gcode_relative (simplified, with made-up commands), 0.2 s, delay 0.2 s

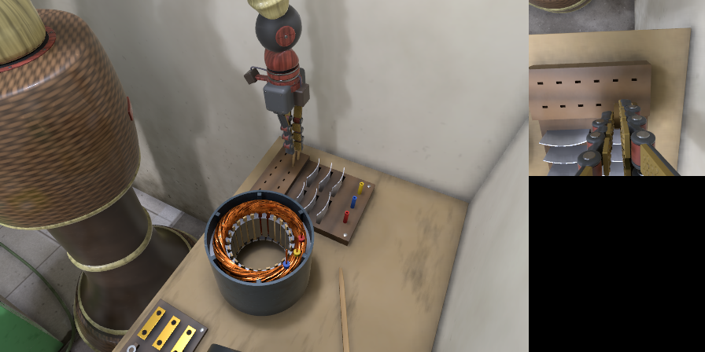R 546 -157 104, 8 -8 -99, 73 69 0, 6. Camera 335 -710 684, 16 63 -76, 95 -29 -4

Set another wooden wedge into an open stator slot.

G91 G1 X-2.6 Y-3.4 Z32.9 A0.1 B0.4 C2.0 S0.0
